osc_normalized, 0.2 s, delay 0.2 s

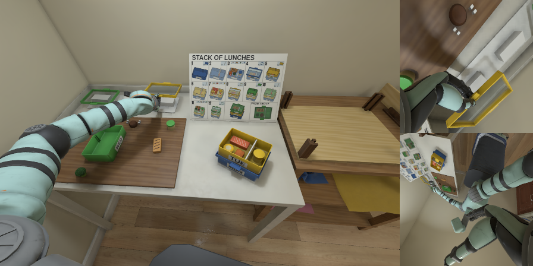R 139 -452 630, 38 83 41, -28 53 -80, 81, tips 13 -10 103, 18 89 104, 3 90 105. L 698 407 110, 99 16 -1, 1 0 100, 0, tips 13 -32 104, 19 -44 105, 7 -44 104. Base. Head 16 42. Camera 135 22 572, 63 21 -75, 28 -96 -3

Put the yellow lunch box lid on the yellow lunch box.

[-0.004, 0.001, 0.001, 0.000, 0.000, 0.000, -1.00, 0.000, 0.000, 0.000, 0.000, 0.000, 0.000, 0.000, 0.000, 0.000, -0.274, -0.107, 0.023, 0.007, -0.010, -0.070, 1.00, 0.000, 0.000, 0.000, 0.000, 0.000, 0.000, 0.000, 0.000, 0.000, 0.000, 0.000, 0.000, 0.000, 0.000]
